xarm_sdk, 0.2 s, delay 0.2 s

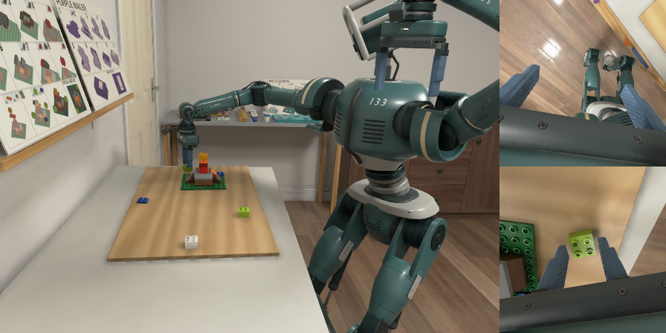R 337 -652 845, 0 -1 -100, -14 -99 1, 40. L 325 273 1236, 0 0 -100, 0 -100 0, 110. Base. Camera 1038 750 1310, -56 -78 -29, -82 58 3
right.set_servo_cartesian([336.6, -652.4, 845.1, 179.5, -0.2, -7.9])
right.set_gripper_position(312)
left.set_servo_cartesian([325.1, 272.8, 1236.2, 180.0, 0.0, 0.0])
left.set_gripper_position(850)
base.move(0.0, 0.0, 0.0)

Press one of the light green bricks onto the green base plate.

right.set_servo_cartesian([336.7, -652.9, 832.7, 179.5, -0.3, -7.9])
right.set_gripper_position(135)
left.set_servo_cartesian([325.2, 272.8, 1236.1, 180.0, 0.0, 0.0])
